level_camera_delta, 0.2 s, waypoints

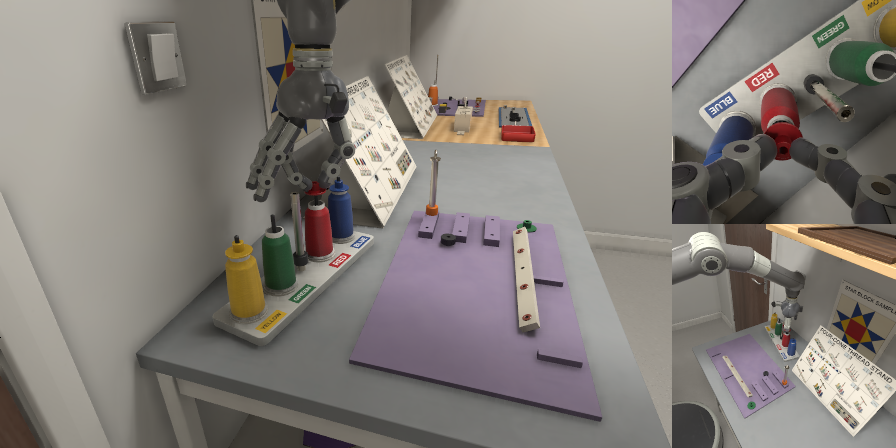R -47 235 662, -5 100 -2, -92 -6 -38, 10, tips 0 -18 175, 30 100 175, 0 15 177, -30 100 175. Base. Camera 404, -2 44 90, 100 4 0

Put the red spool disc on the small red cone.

R500502500500500500490t500510496i500500500m500485494r500500500
